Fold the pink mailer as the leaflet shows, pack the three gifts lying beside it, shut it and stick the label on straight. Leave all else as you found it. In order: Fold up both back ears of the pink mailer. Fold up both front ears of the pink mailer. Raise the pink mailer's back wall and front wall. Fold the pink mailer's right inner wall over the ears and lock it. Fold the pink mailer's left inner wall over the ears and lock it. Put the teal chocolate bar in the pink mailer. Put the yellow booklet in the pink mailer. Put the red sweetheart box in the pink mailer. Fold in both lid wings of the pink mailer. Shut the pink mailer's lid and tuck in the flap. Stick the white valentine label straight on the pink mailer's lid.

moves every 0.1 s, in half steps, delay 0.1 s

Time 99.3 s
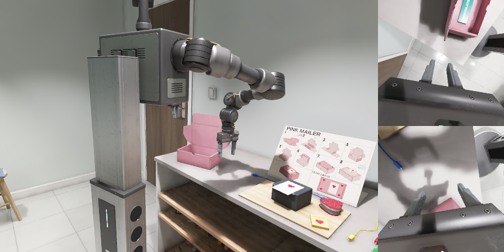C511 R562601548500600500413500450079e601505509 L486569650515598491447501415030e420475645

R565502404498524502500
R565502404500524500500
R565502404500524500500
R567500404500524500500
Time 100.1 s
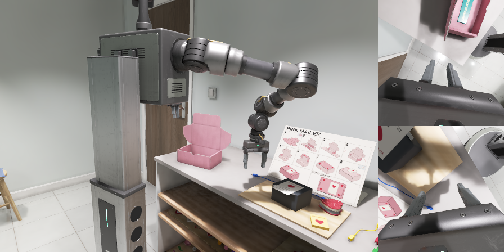C511 R587601511500600500402500480079e608499467 L486569650515598491447501415030e420474645

R565500404500526500500
R565500404500526500500
R565500404500524500500
R565500406500524500500
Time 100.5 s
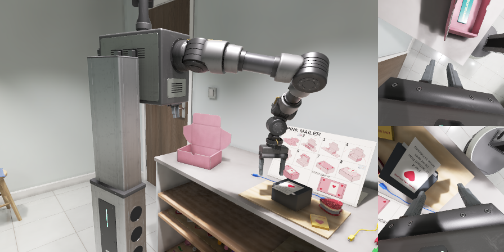C511 R602601490499600500400499500079e603490444 L486568650515598491447501415030e420474645

R565500404500524500500
R565498404500524498500
R567498404500524498500
R567500404500524500500
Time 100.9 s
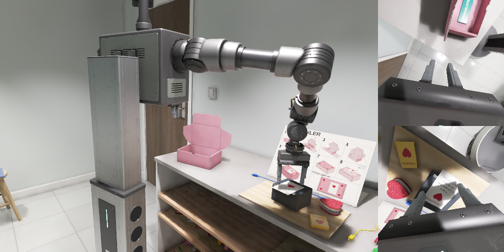C511 R613601473500600500401500514079e599487434 L486569650515598491447501415030e420474645

R565504406500524500500
R559518412498522500500
R554538422498520498500
R534566451500512498500
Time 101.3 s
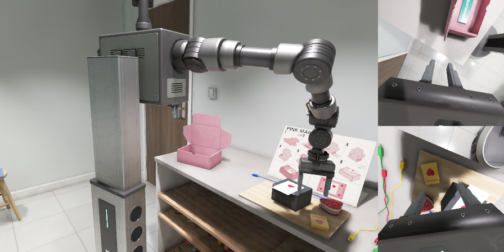C511 R626603454499600500405499530079e597484429 L485568650515598492447501415030e420474645

R515580478500506500500
R504570496
R500546500e511530532
R498520502
